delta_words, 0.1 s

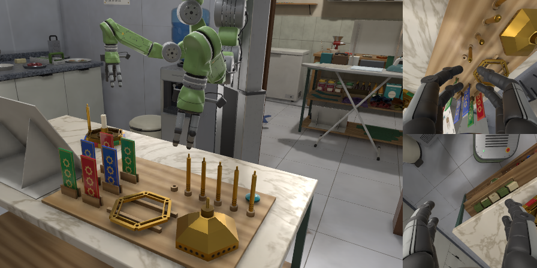R -430 313 1534, 0 100 0, 43 0 -90, 126, tips 18 -74 147, 18 74 147, -18 74 147, -18 -74 147. L -40 312 777, -17 98 1, 2 1 -100, 25, tips 18 20 147, 18 -21 147, -18 -20 146, -18 20 146. Base. Camera 1315, 1 35 94, 100 -3 0

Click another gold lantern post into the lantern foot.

R right 0 L right 1 down 11 near 1 tipnear 1 open 1t500500500i500500500m500500500r500500500 B500500500
